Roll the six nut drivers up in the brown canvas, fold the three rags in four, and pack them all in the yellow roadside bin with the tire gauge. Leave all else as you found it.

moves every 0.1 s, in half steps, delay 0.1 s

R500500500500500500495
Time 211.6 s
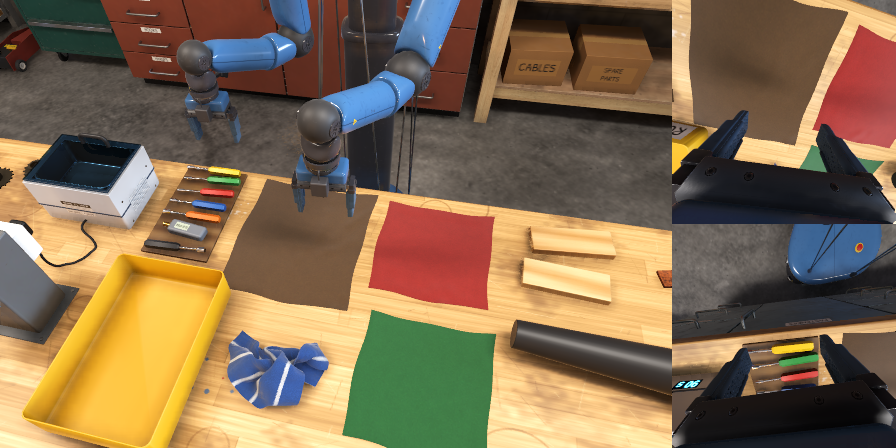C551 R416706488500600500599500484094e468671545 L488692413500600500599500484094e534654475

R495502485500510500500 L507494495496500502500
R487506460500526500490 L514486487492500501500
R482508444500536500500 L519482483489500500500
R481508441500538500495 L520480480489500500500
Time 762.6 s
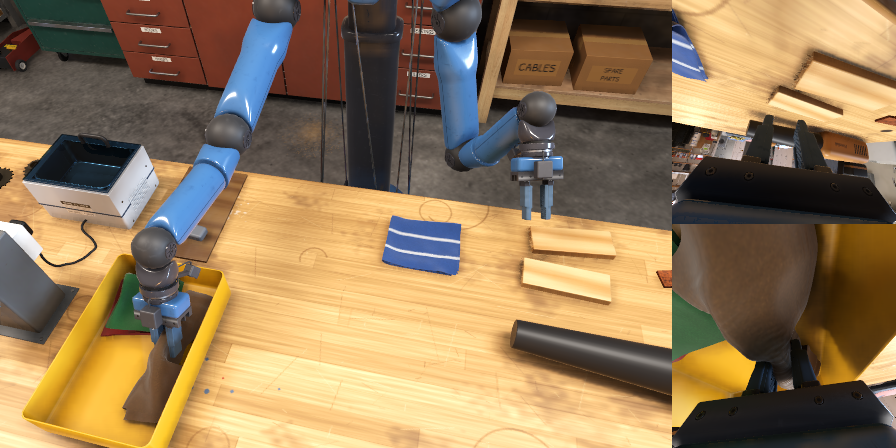C551 R409724349494589455597494475029e435674453 L602707414501571429600500502030e580732494

hold
R498498501500500500505
hold
R500500500500500500506
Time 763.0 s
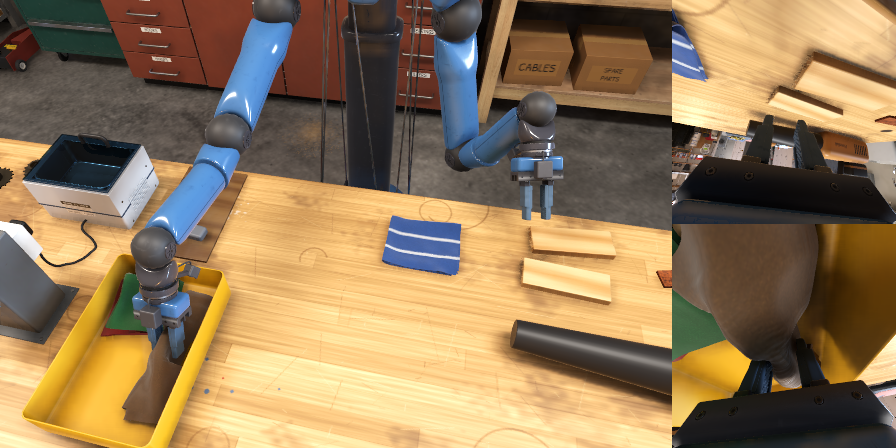C551 R408724349494589455597494475034e435674453 L602707414501571429600500502030e580732494

hold
R500498500500500500506
hold
R500498500500500500506
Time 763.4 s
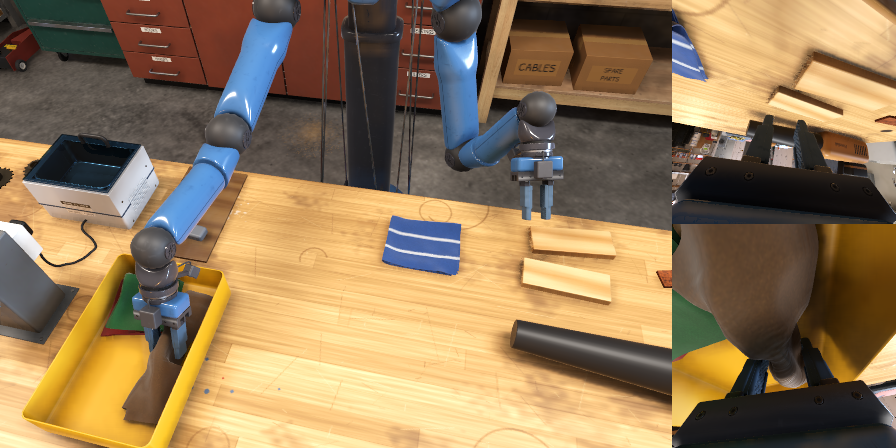C551 R408724349494589455597494475046e435673452 L602707414501571429600500502030e580732494

hold
hold
hold
R501498502
R501492502
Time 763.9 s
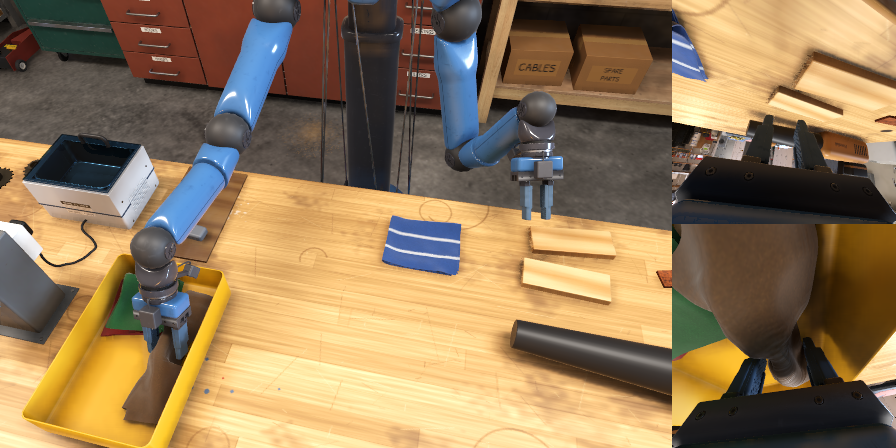C551 R408724349494589455597494475052e435674452 L602707414501571429600500502030e580732494

R499486503500500500503
R499482503
R500482504
R501482502
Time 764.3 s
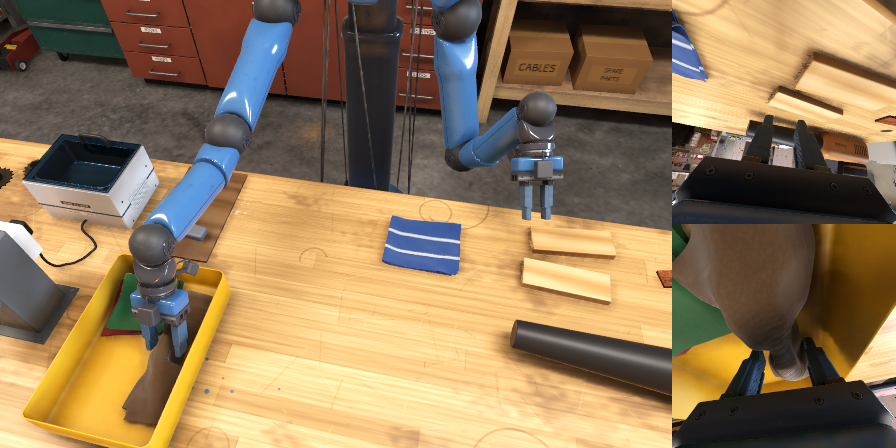C551 R408721350494589455597494475055e435675453 L602707414501571429600500502030e580732494

R501482502
R499482503
R500480504
R499472507500500500503
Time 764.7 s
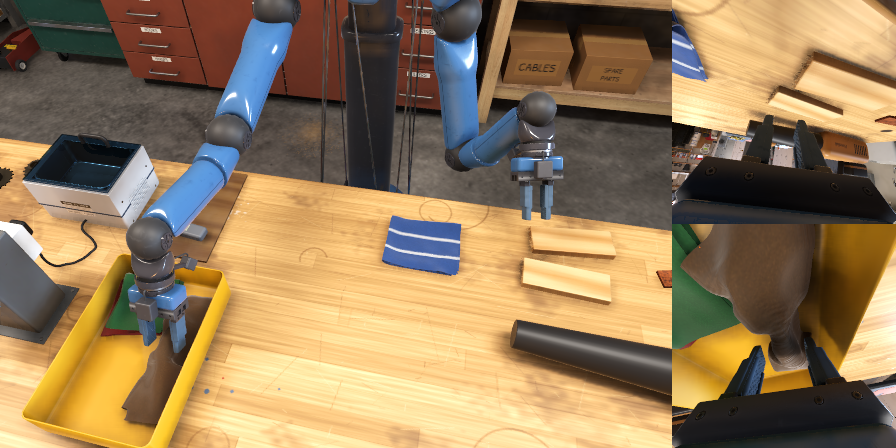C551 R408717350494589455597494475055e435675453 L602707414501571429600500502030e580732494

R500464509501500502500
R500458511502500504500
R501458513502500504505
R500460511
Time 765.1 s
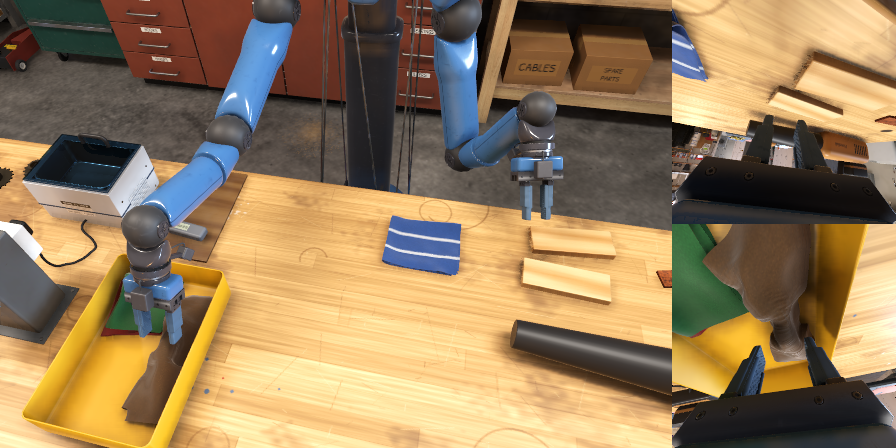C551 R408709352492589455597496475060e435675453 L602707414501571429600500502030e580732494

R499458512501500502500
R497454519503500503500
R498454525507500501500
R499452529509500500500
